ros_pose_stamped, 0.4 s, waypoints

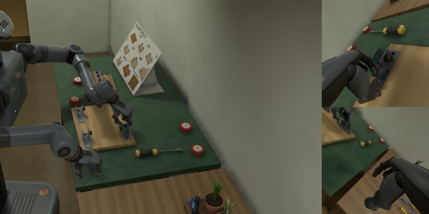R 491 -371 943, 1 0 -100, 87 49 0, 37, tips 17 9 123, 27 83 125, 6 44 75, -13 40 66. L 598 69 832, 1 0 -100, -98 22 -1, 0, tips 17 -33 108, 25 -55 108, 6 -44 65, -13 -42 58. Base. Camera 644 -1416 2022, 7 81 -58, 100 -2 9
right_pose: {position: {x: 0.4912, y: -0.3712, z: 0.9431}, orientation: {x: 0.503, y: 0.864, z: 0.000, w: 0.003}}
right_gripper: {position: 0.0374}
right_thumb: {thumb_x: 0.0171, thumb_y: 0.0095, thumb_z: 0.1234}
right_index: {index_x: 0.0268, index_y: 0.0830, index_z: 0.1251}
right_middle: {middle_x: 0.0056, middle_y: 0.0437, middle_z: 0.0747}
right_ring: {ring_x: -0.0131, ring_y: 0.0401, ring_z: 0.0663}
left_pose: {position: {x: 0.5982, y: 0.0691, z: 0.8325}, orientation: {x: -0.626, y: 0.780, z: -0.002, w: 0.004}}
left_gripper: {position: 0.0002}
left_thumb: {thumb_x: 0.0169, thumb_y: -0.0328, thumb_z: 0.1085}
left_index: {index_x: 0.0246, index_y: -0.0546, index_z: 0.1084}
left_middle: {middle_x: 0.0056, middle_y: -0.0444, middle_z: 0.0649}
left_ring: {ring_x: -0.0135, ring_y: -0.0422, ring_z: 0.0581}
base: {forward: 0.0000, left: 0.0000, turn_left: 0.000}

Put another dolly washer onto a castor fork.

right_pose: {position: {x: 0.4913, y: -0.3713, z: 0.9431}, orientation: {x: 0.503, y: 0.864, z: 0.000, w: 0.003}}
right_gripper: {position: 0.0377}
right_thumb: {thumb_x: 0.0170, thumb_y: 0.0096, thumb_z: 0.1234}
right_index: {index_x: 0.0265, index_y: 0.0828, index_z: 0.1250}
right_middle: {middle_x: 0.0056, middle_y: 0.0437, middle_z: 0.0748}
right_ring: {ring_x: -0.0133, ring_y: 0.0405, ring_z: 0.0660}
left_pose: {position: {x: 0.5976, y: 0.0692, z: 0.8273}, orientation: {x: -0.626, y: 0.780, z: -0.002, w: 0.004}}
left_gripper: {position: 0.0001}
left_thumb: {thumb_x: 0.0182, thumb_y: -0.0382, thumb_z: 0.1057}
left_index: {index_x: 0.0247, index_y: -0.0514, index_z: 0.1070}
left_middle: {middle_x: 0.0056, middle_y: -0.0439, middle_z: 0.0655}
left_ring: {ring_x: -0.0134, ring_y: -0.0423, ring_z: 0.0581}
